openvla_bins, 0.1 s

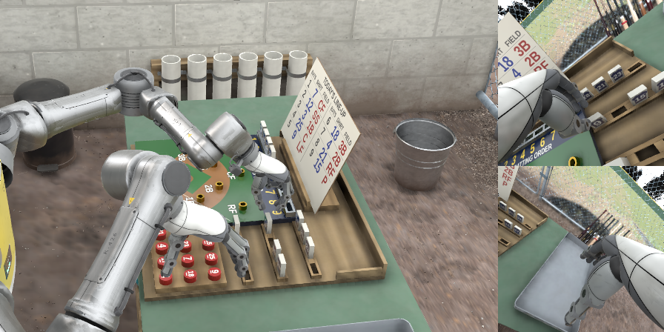R -79 166 1241, -5 82 57, 98 -6 18, 104, tips 9 -10 133, 25 112 135, 7 113 135, -11 113 131. L 52 94 1780, -4 82 57, -98 7 -17, 22, tips 15 -32 134, 25 -69 135, 6 -70 135, -11 -44 71. Base. Camera 2039, 5 -82 -57

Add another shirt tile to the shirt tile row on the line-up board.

128 128 128 128 128 128 255 128 128 128 128 128 128 128 128 128 128 128 128 128 130 128 128 128 128 53 128 128 128 128 128 128 128 128 128 128 128 128 128 128 128
